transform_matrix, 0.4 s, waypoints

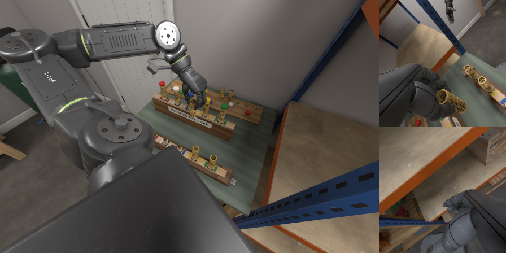R 263 -329 105, -14 87 -48, 76 -21 -62, 81, tips 13 -10 103, 18 89 104, 3 90 105, -11 90 102, -24 88 86. L 315 338 256, 1 1 -100, -31 95 0, 17, tips 13 -24 105, 20 -53 106, 5 -54 105, -8 -36 48, -18 -35 44. Base. Head 53 53. Camera 95 60 595, 36 49 -80, 80 -60 0
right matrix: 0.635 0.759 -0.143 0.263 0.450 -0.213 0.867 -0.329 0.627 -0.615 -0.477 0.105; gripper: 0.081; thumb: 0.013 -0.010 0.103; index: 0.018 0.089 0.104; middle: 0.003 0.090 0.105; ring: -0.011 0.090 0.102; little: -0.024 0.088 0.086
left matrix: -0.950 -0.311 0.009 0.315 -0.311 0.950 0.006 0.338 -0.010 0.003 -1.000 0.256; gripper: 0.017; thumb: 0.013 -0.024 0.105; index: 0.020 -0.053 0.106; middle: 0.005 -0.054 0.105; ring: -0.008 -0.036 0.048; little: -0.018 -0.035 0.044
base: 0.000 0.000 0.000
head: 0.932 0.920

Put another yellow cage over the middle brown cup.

right matrix: 0.636 0.758 -0.144 0.263 0.449 -0.213 0.868 -0.329 0.627 -0.617 -0.476 0.105
left matrix: -1.000 0.022 0.001 0.239 0.022 1.000 -0.002 0.327 -0.001 -0.002 -1.000 0.164; gripper: 0.003; thumb: 0.015 -0.033 0.103; index: 0.019 -0.047 0.104; middle: 0.005 -0.051 0.104; little: -0.018 -0.034 0.044
